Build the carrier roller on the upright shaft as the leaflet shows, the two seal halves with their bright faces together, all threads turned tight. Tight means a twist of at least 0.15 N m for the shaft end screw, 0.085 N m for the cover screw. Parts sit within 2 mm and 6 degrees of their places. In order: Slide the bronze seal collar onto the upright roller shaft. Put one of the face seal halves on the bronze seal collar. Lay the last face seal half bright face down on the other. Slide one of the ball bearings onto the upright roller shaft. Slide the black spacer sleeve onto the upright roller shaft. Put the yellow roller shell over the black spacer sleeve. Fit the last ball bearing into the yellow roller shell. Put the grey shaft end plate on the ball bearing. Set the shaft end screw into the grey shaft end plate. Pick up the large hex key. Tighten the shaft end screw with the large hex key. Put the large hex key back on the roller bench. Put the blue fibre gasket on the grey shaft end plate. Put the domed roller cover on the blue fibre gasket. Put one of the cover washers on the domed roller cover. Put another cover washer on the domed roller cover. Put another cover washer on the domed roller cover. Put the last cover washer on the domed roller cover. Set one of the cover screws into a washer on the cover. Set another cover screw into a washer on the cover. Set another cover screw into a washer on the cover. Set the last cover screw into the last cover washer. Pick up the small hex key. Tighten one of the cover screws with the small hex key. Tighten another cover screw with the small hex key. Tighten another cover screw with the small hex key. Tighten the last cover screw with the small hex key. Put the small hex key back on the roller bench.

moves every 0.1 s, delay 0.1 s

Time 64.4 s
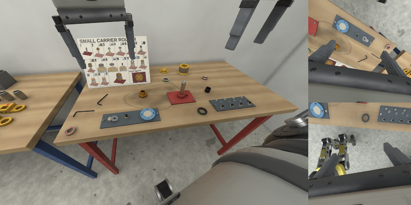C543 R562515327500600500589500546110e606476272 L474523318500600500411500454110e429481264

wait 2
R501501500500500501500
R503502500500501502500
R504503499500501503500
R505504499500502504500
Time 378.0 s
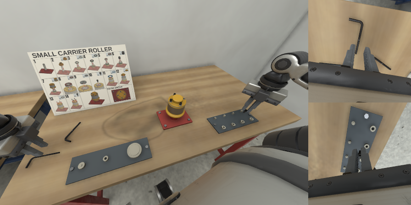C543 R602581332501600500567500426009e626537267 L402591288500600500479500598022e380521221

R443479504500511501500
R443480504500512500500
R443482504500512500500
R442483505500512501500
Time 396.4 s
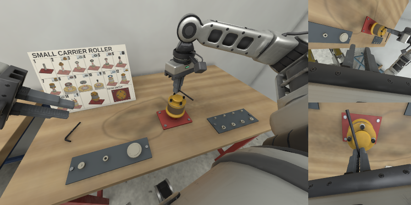C543 R527563339500600500416500445004e595520321 L453542294562571533563429533023e380519217

R499503500500515500500
R499502500500513500500
R500501500500507500500
R500501500
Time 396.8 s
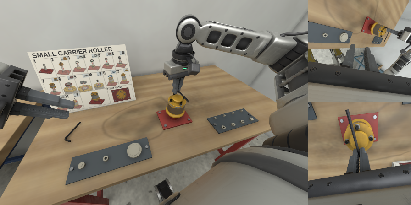C543 R526563339500600500408500461004e595520321 L453542294562571533563429533023e380519217

hold
hold
R498501500500523500500
R497501500500546500500e498496501
R496501500500555500500
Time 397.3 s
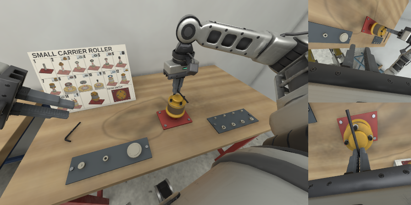C543 R526563339500600500402500483004e595519321 L453542294562571533563429533023e380519217

R496501501500555500500
R496502502500556500500
R497502503500556500500
R497501503500556500500e498496501
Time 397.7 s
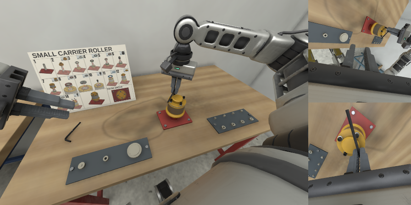C543 R524563339500600500420500561004e593519322 L453542294562571533563429533023e380519217

R498501504500556500500
R498501504500556500500
R499502504500556499500
R500502504500556500500e499497500
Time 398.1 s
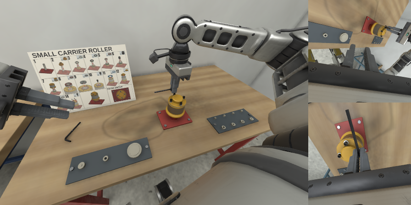C543 R523563341500600500491500600004e592518323 L453542294562571533563429533023e380519217

R501501504500556500500
R502501504500556500500
R502501503500556500500
R503501503500556500500
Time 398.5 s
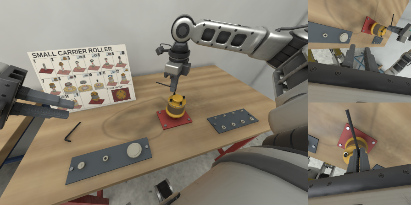C543 R524563342500600500567500574004e592517322 L453542294562571533563429533023e380519217

R503501502500556500500e502496498
R504501501500556500500
R504501500501556500500
R504501500501556500500
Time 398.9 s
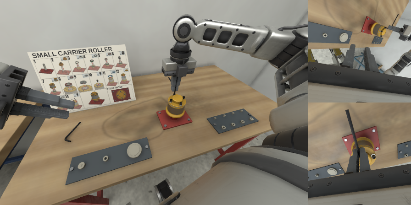C543 R525563343500600500600500500004e594517321 L453542294562571533563429533023e380519217

R504501499500556500500
R503501498500556500500e504498497
R503501498500553500500
R502501498500540500500
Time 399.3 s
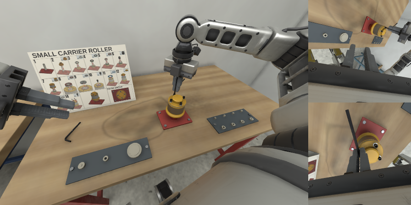C543 R527563342500600500568500427004e595516320 L453542294562571533563429533023e380519217

R501500499500525500500
R500497500500511500500
R500494501500498500500
R499494502500475500500
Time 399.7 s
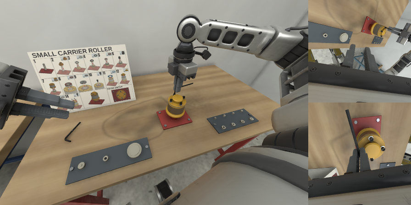C543 R527563342500600500542500409004e596516320 L453542294562571533563429533023e380519217

R497498502500453500500
R497500502500442500500e497498502
R496500502500441500500
R496500502500441500500
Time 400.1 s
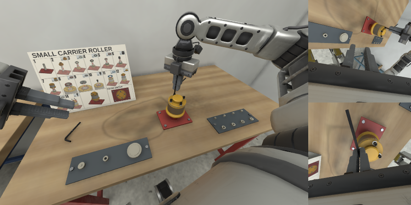C544 R526562343500600500590500456004e594516321 L453542294562571533563429533023e380519217

R496500501500440500500
R496500499500440500500
R496500498500441500500e496498502
R496500498500441500500
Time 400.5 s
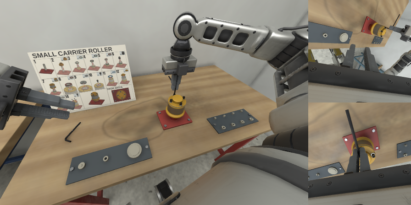C543 R525562343500600500591500542004e593517322 L453543294562571533563429533023e380519217

R497499497500440500500
R498500496500440500500
R499500496500441500500
R500500496500441500500e502501499
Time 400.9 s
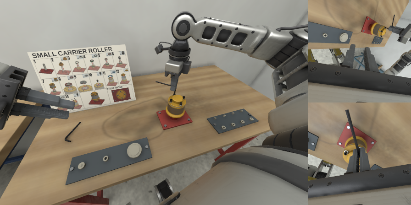C543 R523562341500600500526500597004e592518323 L453542294562571533563429533023e380519217

R501500496499440500500e501498499
R501500496499440500500
R502500496500441500500
R503500497500441500500
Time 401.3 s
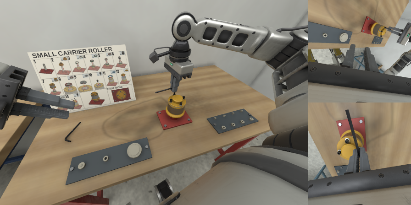C543 R524562340500600500442500581004e593518322 L453542294562571533563429533023e380519217

R504500498500440500500
R504500499500440501500e506500496
R504500499500441500500
R504500500500441500500
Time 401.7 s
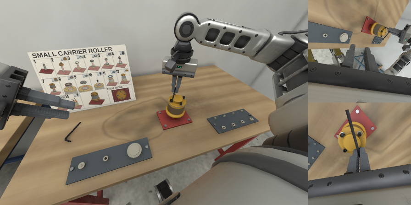C543 R525562339500600500400500507004e594519321 L453542294562571533563429533023e380519217

R504500501500440500500
R504500502500440500500
R503500503500445500500e501500499
R502502502499466500500
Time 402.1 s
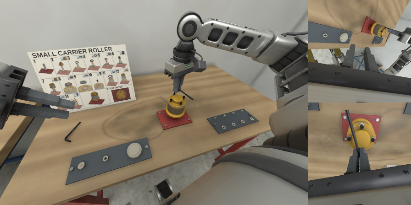C543 R527562339500600500431500428004e595520321 L453542294562571533563429533023e380519217

R501503501
R500504500500500500500
R499504500501504500500
R499504499500513500500
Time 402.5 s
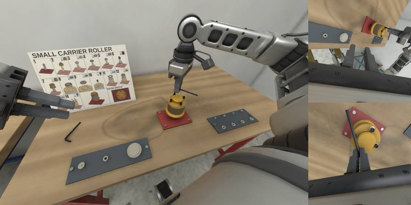C543 R527563340500600500445500416004e596521321 L453542294562571533563429533023e380519217

R499503499500521500500
R499501499500516500500
hold
R500501500500501500500
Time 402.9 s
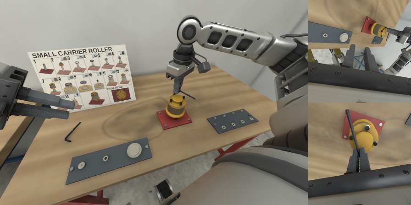C543 R527563339500600500429500430004e596521321 L453542294562571533563429533023e380519217

hold
R500501500500504500500
R498501499500525500500
R497501499500547500500e498497501
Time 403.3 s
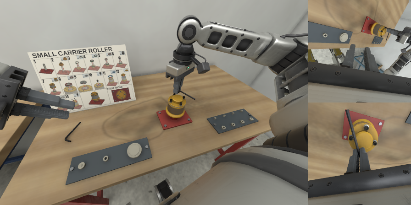C543 R527563339500600500424500435004e595521321 L453542294562571533563429533023e380519217

R496501499500558500500
R496501500500561500500
R496501501500561500500
R496501502500561500500e496495502
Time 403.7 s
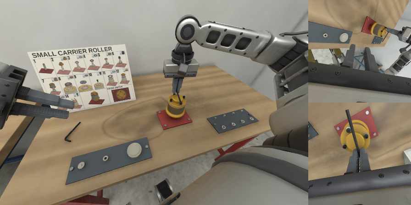C543 R525563339500600500401500514004e594520322 L453542294562571533563429533023e380519217

R496501503500561500500
R497501503500560500500
R498501504500560500500
R498502504500561500500
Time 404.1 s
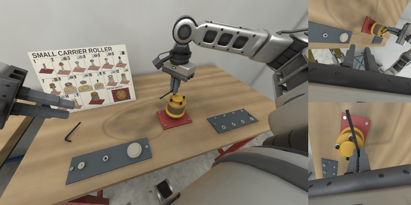C543 R524563340500600500449500586004e593519322 L453542294562571533563429533023e380519217

R499502505500561499500e499498501
R500502505500560499500e500495500
R501501504500561500500
R502501504501561500500
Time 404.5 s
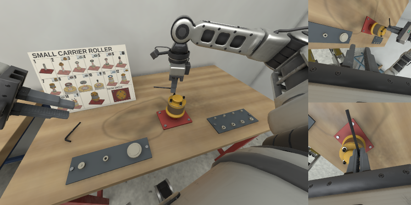C543 R523564342500600499535500594004e592518323 L453542294562571533563429533023e380519217

R503501503501560500500
R504501503500560500500
R504501502500561500500e505499497
R504501501500561500500e504497497
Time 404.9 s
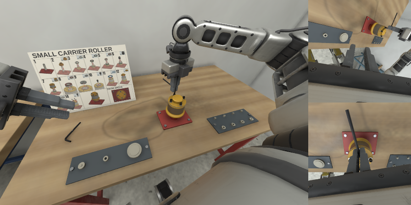C543 R525564343500600500595500531004e593518322 L453543294562571533563429533023e380519217

R504501500500561500500e503496497
R504501499500560500500
R504501498501560500500
R503501497501558500500
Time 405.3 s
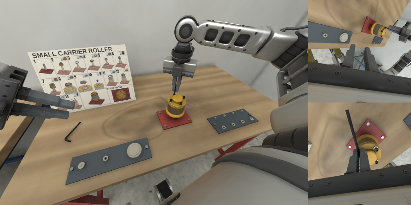C543 R527564343500600500583500445004e595517321 L453542294562571533563429533023e380519217

R502501498500543500500
R501500499500526500500
R500497500500511500500
R500494501500498500500
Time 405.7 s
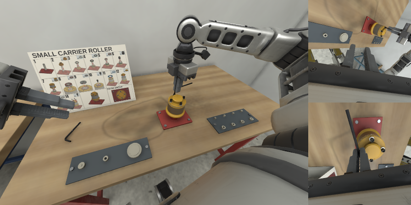C543 R527564342500600500542500409004e596517320 L453542294562571533563429533023e380519217

R499494502500475500500
R498498503500453500500e496497502
R497500503500442500500
R496500502500441500500
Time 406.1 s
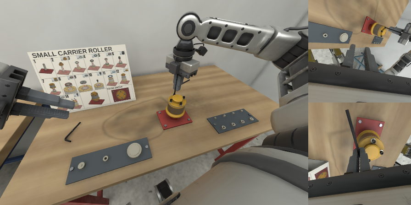C543 R527562343500600500578500438004e595517321 L453542294562571533563429533023e380519217

R496500501500441500500
R495500500500440500500
R495500499500440500500e497498502
R496500498500441500500
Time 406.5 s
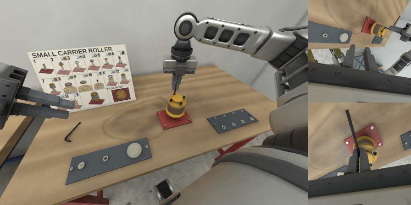C543 R525562343500600500598500521004e593517322 L453542294562571533563429533023e380519217

R497500498500441500500
R497500497500440500500
R498500496500440500500
R499500496500440500500e499498500
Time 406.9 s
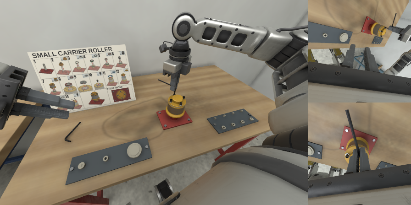C544 R523562342500600500546500589004e592518323 L453542294562571533563429533023e380519217

R500500496500441500500
R500500496500441500500
R502500496500441500500
R503500496500440500500
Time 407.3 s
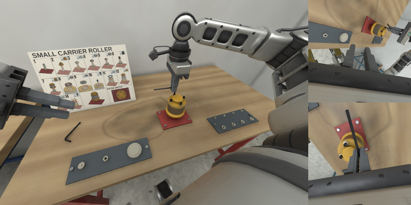C543 R523562340500600500461500592004e593519322 L453542294562571533563429533023e380519217

R503500497500440500500e503500498
R503500498500441500500
R504500499500441500500
R505500499500440500500
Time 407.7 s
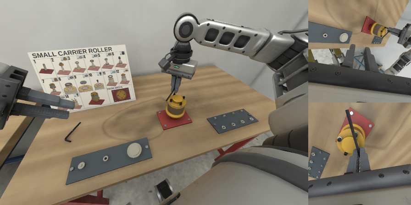C543 R525562339500600500404500529004e594520322 L453543294562571533563429533023e380519217

R504500500500440500500
R504500501500441500500e502499498
R504500502500441500500
R503500503500444500500
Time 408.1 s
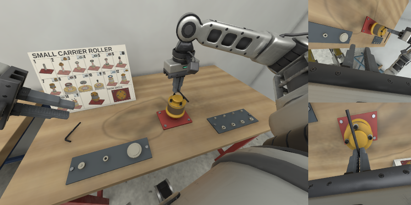C543 R527562339500600500417500444004e595520321 L453543294562571533563429533023e380519217

R502502502500465500500
R500503501
R500504500500500500500
R500504500500505500500
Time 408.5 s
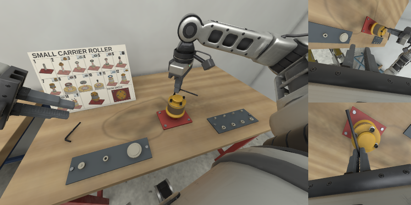C543 R527563340500600500447500415004e596521321 L453542294562571533563429533023e380519217

R499503499500514500500
R499502499500521500500
R499501499500516500500
hold
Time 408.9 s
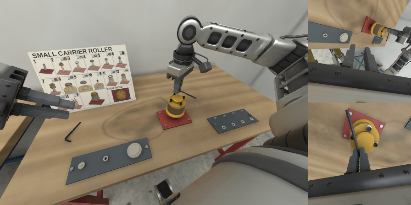C543 R527564339500600500430500429004e596522321 L453542294562571533563429533023e380519217

hold
hold
R498501499500525500500
R497501498500550500500e498497501
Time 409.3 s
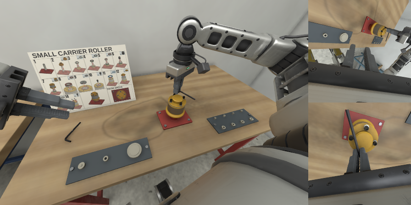C543 R527564339500600500426500433004e595522321 L453542294562571533563429533023e380519217

R496501499500559500500
R496501500500560500500
R496501501500561500500e496496502
R496501502500561500500
